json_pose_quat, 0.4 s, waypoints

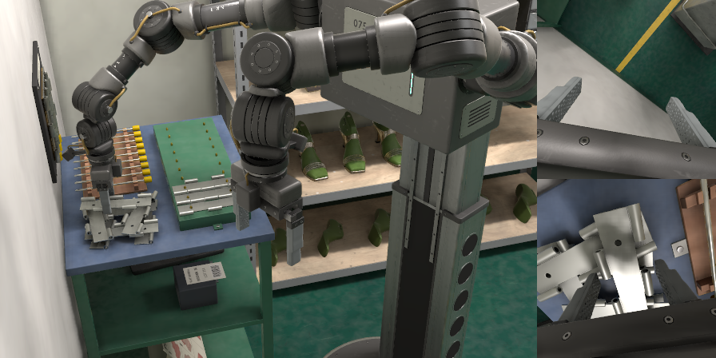R 485 -582 50, 0 0 -100, -59 -81 0, 71. L 600 186 415, 0 0 -100, 0 100 0, 110. Base. Camera 1184 882 1105, -54 -64 -54, -75 66 -2
{"right": {"position": [0.485, -0.582, 0.050], "rotation": [0.002, 0.950, -0.311, 0.001], "gripper": 0.071}, "left": {"position": [0.600, 0.186, 0.415], "rotation": [0.000, 0.000, -1.000, 0.000], "gripper": 0.110}, "base": [0.000, 0.000, 0.000]}

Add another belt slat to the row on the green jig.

{"right": {"position": [0.486, -0.582, 0.053], "rotation": [0.002, 0.951, -0.310, 0.001], "gripper": 0.048}}
